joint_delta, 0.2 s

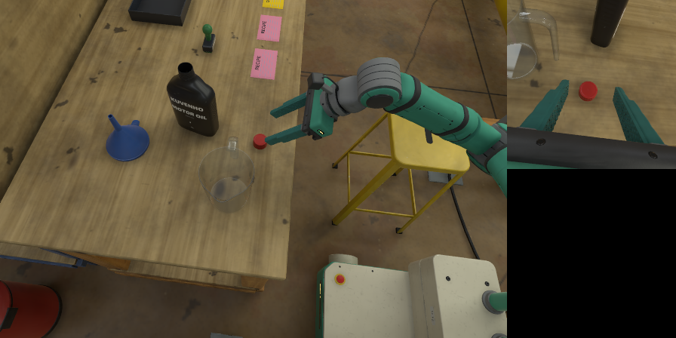R joints 121 55 -84 135 58 -78 -172, 439 -347 954, 65 -8 -76, -7 -100 4, 70. Camera 457 83 1577, 3 -44 -90, -99 -12 3

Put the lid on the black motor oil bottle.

R511615443477582628492500
